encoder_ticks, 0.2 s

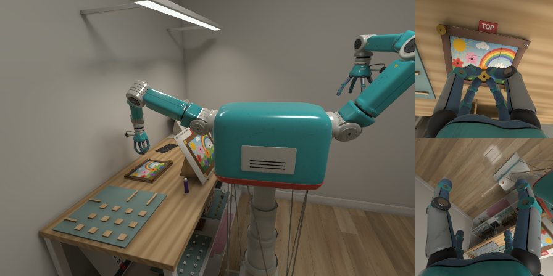R joints 18 146 1 107 -31 93 105, 277 -395 465, 0 0 -100, 0 100 0, 126, tips 0 -73 123, 72 0 123, 0 72 123, -72 0 123. L joints 21 118 -69 88 -52 52 16, 213 716 126, -1 0 -100, 67 74 0, 16, tips 0 15 122, 14 0 122, 0 -14 122, -15 0 122. Torso joints 523. Base. Camera -875 34 654, 91 23 -35, 23 -97 -4
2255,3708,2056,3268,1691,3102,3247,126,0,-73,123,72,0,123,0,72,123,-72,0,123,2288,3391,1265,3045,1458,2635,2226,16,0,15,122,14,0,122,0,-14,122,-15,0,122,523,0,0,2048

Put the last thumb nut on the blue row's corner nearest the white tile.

2255,3708,2056,3268,1691,3103,3248,126,0,-73,123,72,0,123,0,72,123,-72,0,123,2282,3356,1308,2998,1436,2674,2454,1,0,8,119,3,2,117,0,-2,117,-3,2,116,523,0,0,2048
